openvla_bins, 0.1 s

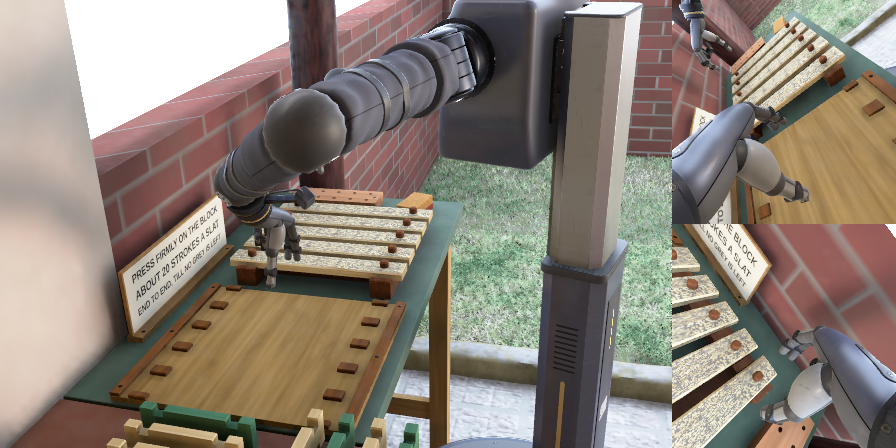R -84 -126 1750, 5 92 40, -99 10 -10, 74, tips 16 0 124, 24 89 126, 6 89 125, -10 40 66, -22 39 60. L -94 74 1293, 5 92 40, -29 40 -87, 90, tips 15 6 124, 24 -99 126, 7 -99 125, -10 -40 66, -21 -39 60. Base. Camera 691, -5 -92 -39

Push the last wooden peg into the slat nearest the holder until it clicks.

143 120 134 128 133 130 186 128 128 128 128 128 128 128 128 128 128 128 128 128 128 128 128 128 128 128 128 128 239 128 128 128 128 128 128 128 128 128 128 128 128 128 128 128 128 128 128
